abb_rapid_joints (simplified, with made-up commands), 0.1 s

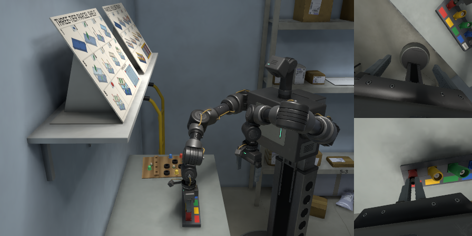R joints 87 -7 -114 52 -69 12 -1, 598 -21 85, 0 0 -100, -45 -89 0, 11. L joints 119 17 -103 134 -68 16 -153, 369 118 286, 0 0 -100, 0 -100 0, 110. Torso joints 748. Base. Camera 1267 1041 1060, -46 -80 -37, -87 50 -1
T_ROB_R: MoveAbsJ [87.4,-7.3,-114.2,52.3,-69.0,12.3,-0.8], v10, fine, tool0;
T_ROB_R: g_MoveTo 11.0;
T_ROB_L: MoveAbsJ [118.6,17.2,-103.3,134.4,-67.6,16.4,-152.7], v10, fine, tool0;
T_ROB_L: g_MoveTo 110.0;
Set_torso [748.3];
Set_base [0.0,0.0,0.0];

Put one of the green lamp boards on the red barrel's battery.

T_ROB_R: MoveAbsJ [87.3,-7.3,-114.2,52.4,-68.9,12.2,-0.7], v10, fine, tool0;
T_ROB_R: g_MoveTo 9.1;
